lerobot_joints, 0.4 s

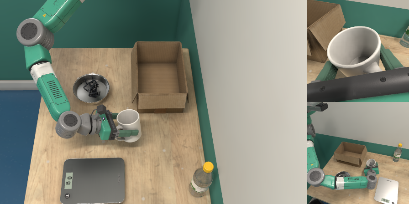R joints 54 66 -99 78 141 -70 65, 486 95 125, -19 92 -33, 92 29 28, 77. Torso joints 172. Camera 1082 84 1163, -55 8 -83, 5 100 6
{"j1.pos": 53.8, "j2.pos": 65.6, "j3.pos": -99.0, "j4.pos": 77.5, "j5.pos": 141.2, "j6.pos": -70.1, "j7.pos": 65.3, "grip.pos": 70, "t1.pos": 172.0}

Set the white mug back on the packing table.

{"j1.pos": 34.5, "j2.pos": 64.9, "j3.pos": -92.6, "j4.pos": 59.8, "j5.pos": 140.7, "j6.pos": -68.6, "j7.pos": 78.5, "grip.pos": 61, "t1.pos": 171.7}
